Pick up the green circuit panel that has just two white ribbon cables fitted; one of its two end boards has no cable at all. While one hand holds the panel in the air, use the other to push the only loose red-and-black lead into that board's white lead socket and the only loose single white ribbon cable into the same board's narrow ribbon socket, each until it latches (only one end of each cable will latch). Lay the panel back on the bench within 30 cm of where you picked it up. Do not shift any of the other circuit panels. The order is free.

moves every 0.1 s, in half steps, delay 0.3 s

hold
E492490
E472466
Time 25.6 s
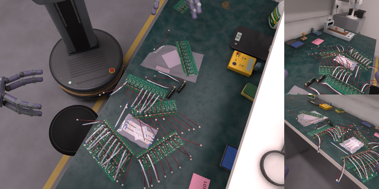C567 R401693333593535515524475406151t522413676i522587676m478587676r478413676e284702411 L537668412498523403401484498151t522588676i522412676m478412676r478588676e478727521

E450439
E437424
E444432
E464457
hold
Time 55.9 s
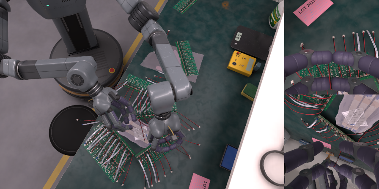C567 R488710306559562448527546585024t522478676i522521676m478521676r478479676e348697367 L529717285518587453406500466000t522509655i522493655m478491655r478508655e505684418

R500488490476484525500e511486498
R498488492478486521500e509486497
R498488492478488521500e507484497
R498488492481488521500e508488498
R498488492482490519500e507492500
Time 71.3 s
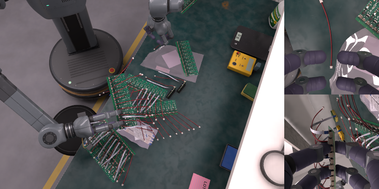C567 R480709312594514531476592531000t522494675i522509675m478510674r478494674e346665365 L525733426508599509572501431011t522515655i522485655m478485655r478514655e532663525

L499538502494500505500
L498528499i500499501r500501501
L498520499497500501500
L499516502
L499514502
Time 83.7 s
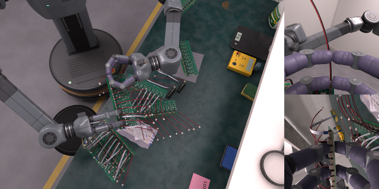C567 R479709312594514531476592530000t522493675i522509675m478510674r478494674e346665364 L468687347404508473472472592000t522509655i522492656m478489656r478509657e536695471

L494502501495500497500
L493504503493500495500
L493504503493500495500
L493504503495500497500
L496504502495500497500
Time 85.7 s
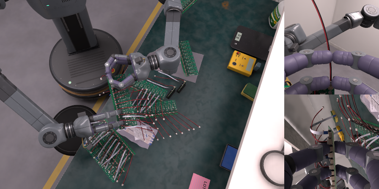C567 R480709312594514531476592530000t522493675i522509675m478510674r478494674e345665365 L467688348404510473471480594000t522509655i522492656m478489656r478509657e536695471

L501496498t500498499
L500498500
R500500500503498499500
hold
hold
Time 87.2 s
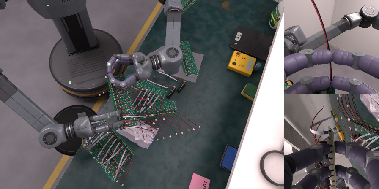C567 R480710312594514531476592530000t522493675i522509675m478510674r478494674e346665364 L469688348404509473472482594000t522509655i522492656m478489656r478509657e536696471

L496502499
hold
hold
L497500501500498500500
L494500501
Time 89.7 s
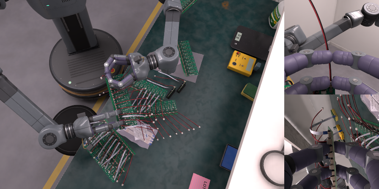C567 R479709312594514532476593529000t522493675i522509675m478511674r478495674e346665364 L466689348405510471470485594000t522509655i522492656m478489656r478509657e536696473

hold
hold
hold
L496500499
L494500498
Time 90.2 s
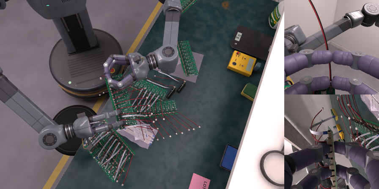C567 R479709312594513533476593529000t522493675i522509675m478511674r478495674e346666364 L466689348405510471470485594000t522508655i522492656m478489656r478509657e536696473

hold
L493502500
Lt500499499
Rt501540471r499547462
hold
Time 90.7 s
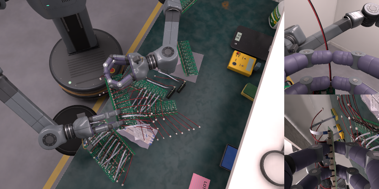C567 R479709312593513533476593529000t522493675i522509675m478511674r478495674e347666364 L466689348405510471470484594000t522508655i522492656m478489656r478509657e536696472

L497500501
R503500499505504503500 L499502502
R503500499507504505500e493502500 L502502501
R503498499508504503500 L503502502m500504498
R502498501508504503500 L503502502
R500498500508504503500e491502499
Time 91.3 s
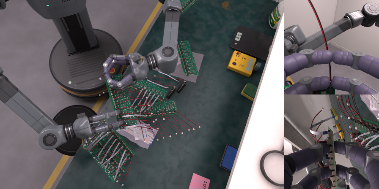C567 R479709312593514533476592530000t522493675i522508675m478511674r478495674e347666364 L466689348405510471470485594000t522509655i522492656m478489656r478509656e536696473

hold
L499504502
hold
hold
Lt500502500i500498500m500502499r500499499
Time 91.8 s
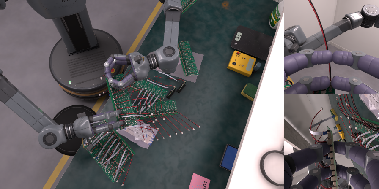C567 R479710312594514532475591533000t522493675i522508675m478512674r478496674e345667364 L467689348405510471470485594000t522509655i522492656m478489656r478509656e536696473

Lt500507500i500492500m500498499r500504499
Lt500510500i500489500m500495499r500507499
Lm500495500r500508500
Lt500504501m500495501
Li500499500m500496501
Lt500499500m500496501
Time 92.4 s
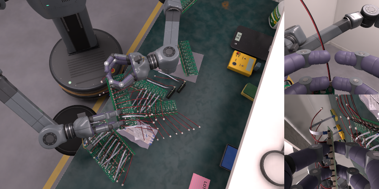C567 R479710312594514532475591533000t522493675i522508675m478511674r478495674e345667364 L467689348405510471470485594013t522517655i522485656m478486655r478513655e536696473

hold
hold
L501498498t500499500i500501500m500497502
L502492497
L501488496m500497502
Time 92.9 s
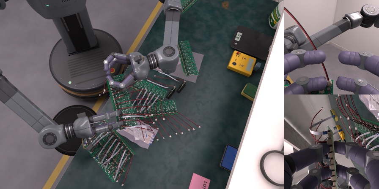C567 R479710312594514532475591533000t522493675i522508675m478511674r478495674e345667364 L467689348405510471470485594017t522518656i522482656m478484655r478517656e537696473

Rt500540470i499445453m499446457r499547462 L502488497t500499500
L508488498
L514486500
L519484501m500499500
L521484502m500501500
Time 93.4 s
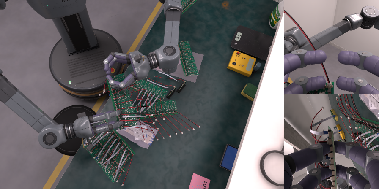C567 R480709312594514532475591534000t522493675i522509675m478511674r478495674e345667364 L467687348405510471470484594015t522517656i522483656m478482657r478517656e536695472

L519484504
L518484502
L512490501m500502499
hold
hold
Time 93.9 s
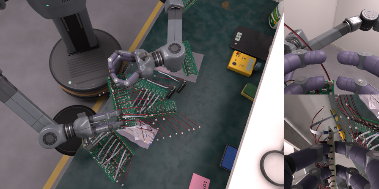C567 R480709312594514532475590535000t522494674i522509675m478511674r478495674e345667364 L473683348405510471470484594014t522516656i522483656m478482657r478517656e537694472

hold
L498480518512494508500t500509500i500492500m500491500r500508500e509486530
L498460535525488517500t500510500i500491500m500490500r500510500e515474556
L499462540528486519500
L497478537527486521500r500504500
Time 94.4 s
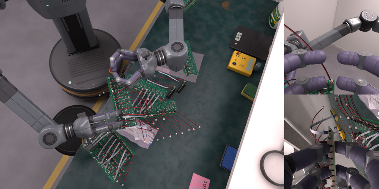C567 R479709312594514532475590535000t522494674i522509675m478511674r478495674e345667364 L473682348405509471469483594015t522517656i522483656m478483656r478517656e538693475

R500500500 L496492531529488522500
L495500528529488522500i500499500
L494502527527486521500
L494500527527488521500
L495500528528488519500
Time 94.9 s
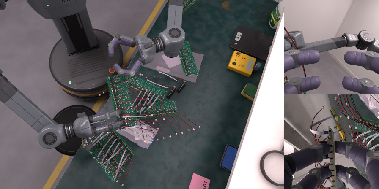C567 R480709312594514532475590535000t522494674i522509675m478511674r478495674e345667364 L473675358408501460464452580033t522526656i522474656m478473656r478526656e540686492

L495504525528486519500
L495506518527486521500
L497508512527488521500
L495512507528488519500
L495514504528488519500
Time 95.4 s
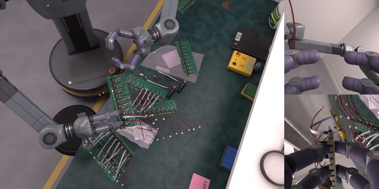C567 R480709312594514532475590535000t522494674i522509675m478511674r478495674e345667364 L472675365415496447467426559034t522526656i522474656m478473656r478526656e539677507

L496514502528486519500
L496512502528486519500
L496512502528486519500
L496514502528486519500
L496512502527488521500
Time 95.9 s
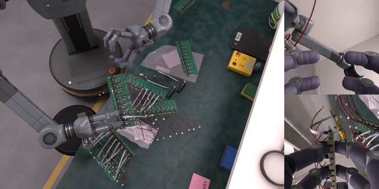C567 R480709312594514532475590535000t522494674i522509675m478511674r478495674e345667364 L471679365423496436478408532034t522526656i522474656m478473656r478526656e537671514

L496512502527488521500
L496514499528486519500
L495516494526486518500
L492520480526488518500
L490526464528486519500
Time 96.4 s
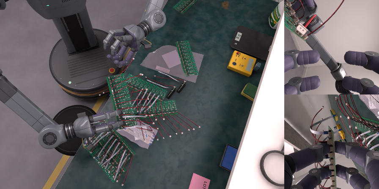C567 R480709312594514532475590535000t522494674i522509675m478510674r478495674e345667364 L470683366432501427495400504034t522526656i522474656m478473656r478526656e535666519

L488530453530486520500
L488530453526488518500
L496518471515492510500
L500504490505496503500
L500498500
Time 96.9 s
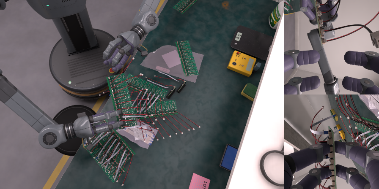C567 R480709312594514532475590535000t522494674i522509675m478511674r478495674e345667364 L468690357441509420515404478034t522526656i522474656m478473656r478526656e538674511

hold
Lt500497500i500503500m500503500r500497500
L495502494t500498500i500503499m500503499r500497499
L488504489t500498500i500503500m500503500r500497500
L486504485i500502500m500502499r500498499
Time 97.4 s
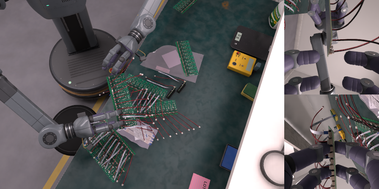C567 R480709312594514532475590535000t522494674i522509675m478510674r478495674e345667364 L468692354443511419518405474034t522526656i522474656m478473656r478526656e538675510

L484504484i500500501m500501500r500499500
L484504484i500502499m500503499r500497499
L487504487i500500501m500500501r500500501
L493502493
Li500499501
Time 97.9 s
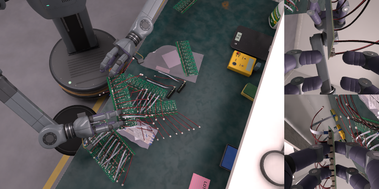C567 R480709312594514532475590535000t522494674i522509675m478510674r478495674e345667364 L464693351443511419518405474028t522524656i522477656m478477655r478523655e539681505

Lm500499500r500501500
L500498500
hold
hold
Lt500495501i500505500m500504500r500496500
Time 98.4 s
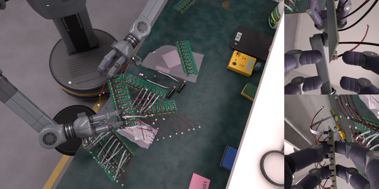C567 R480709312594514532475590535000t522494674i522509675m478511674r478495674e345667364 L463693349443511419518405474028t522524656i522477656m478477656r478523656e539682503

Lm500505500r500495500
Lt500500501i500506500m500505500r500495500
Lt500502500i500506500m500505500r500495500
Li500506500m500505500r500495500
Lt500501499i500506499m500505500r500495500
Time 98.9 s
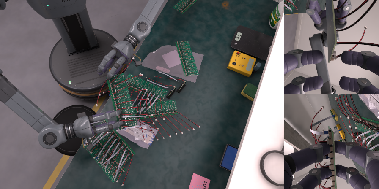C567 R480709312594514532475590534000t522493674i522509675m478511674r478495674e345667364 L463693349443511419518405474020t522520657i522480656m478480656r478520656e539682503

Li500506500m500505500r500495500
Li500505500m500505500r500495500
Li500500499m500505500r500495500
Li500499499m500505500r500495500
Lm500505500r500495500
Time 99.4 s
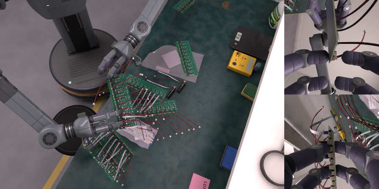C567 R480709312594514532475590535000t522494674i522509675m478510674r478495674e345667364 L463693349443511419518405474016t522523656i522488656m478487656r478513656e539682503

Lt500495499i500505498m500502498r500498498
Lt500494499i500507498m500503497r500497497
hold
Lt500495499i500507498m500505498r500495498
Lt500495499i500508497m500506498r500494498
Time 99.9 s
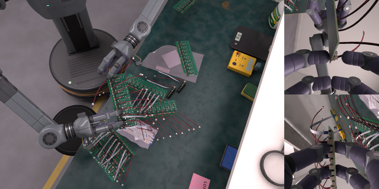C567 R480709312594514532475590535000t522494674i522509675m478510674r478494674e345667364 L463693349443511419518405474012t522521655i522489655m478492656r478508656e539682503

Lt500494498i500509496m500507497r500493497
Lt500493497i500510495m500508496r500492496
Li500511495
Li500511494m500508495r500492495
Lt500493496i500512493
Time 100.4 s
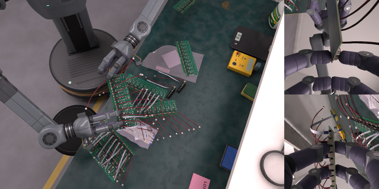C567 R479709312594514532475590535000t522494674i522509675m478510674r478494674e345667364 L463693349443511419518405474007t522518656i522491656m478493655r478507655e539682503

hold
Li500511493m500507495r500493495
hold
hold
Lt500490495i500516490m500510493r500490493
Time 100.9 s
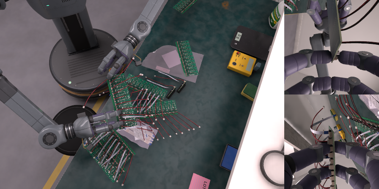C567 R480709312594514532475590535000t522494674i522509675m478510674r478494674e345667364 L463693349443511419518405474007t522517656i522492657m478493655r478507655e539682503

Lm500511492r500489492
Rt501539471i499445453m499447457r499549461 Lt500489494i500518489m500512492
Lt500489494i500518488m500512491r500488491
Li500519488
Lt500488493i500520487m500513490r500487490
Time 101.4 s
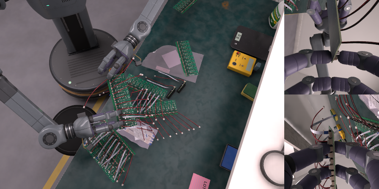C567 R480709312594514532475590535000t522494674i522509675m478510674r478494674e345667364 L463693349443511419518405474006t522517656i522492656m478493654r478507654e539682503

hold
Lt500487493i500521486m500515490r500486490
Li500521485m500516489r500484489
Lt500487492i500522484m500517489r500483489
Lt500490494i500518488m500513492r500487492
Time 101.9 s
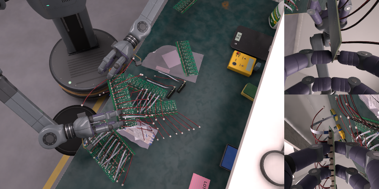C567 R479709312594514532475590535000t523493674i522509675m478510674r478494674e345667364 L463693349443511419518405474005t522516656i522492657m478492654r478507654e539682503

Lt500497499i500506497m500504498r500496498
Lt500501500i500499500m500498500r500502500
Lt500502500i500498500m500497500r500503500
Lt500504500i500497500m500496500r500504500
Lt500504500i500496500m500496500r500504500
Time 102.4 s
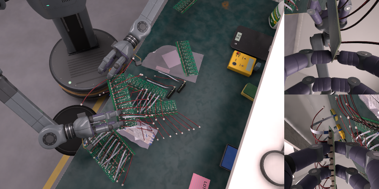C567 R479709312594514532475590535000t523494674i522509675m478510674r478494674e345667364 L463693349443511419518405474006t522517656i522491657m478492654r478507653e539682503

Lt500511501i500484498m500487501r500513501
Lt500510502m500488502r500512502
Lt500509501i500490499
Lt500503499i500498500
Lt500498499r500502501
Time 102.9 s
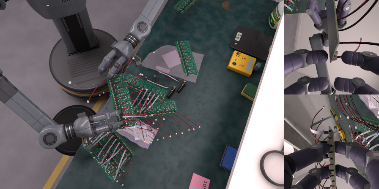C567 R480709312594514532475590535000t523494674i522509675m478510674r478494674e345667364 L463693349443511419518405474030t522527657i522478656m478481655r478519654e539682503

Lt500496499
Lm500499500
hold
Lt500499500
hold
